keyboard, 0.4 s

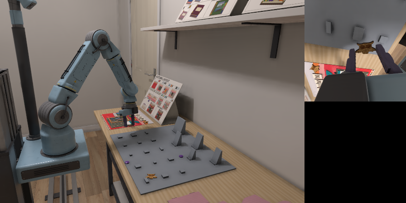R -114 472 1176, 9 97 -21, -68 -10 -73, 45. Base. Camera 541, 0 28 96, 100 0 0

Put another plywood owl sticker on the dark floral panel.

> a64 f4 w86 i6 q25 j6 x10
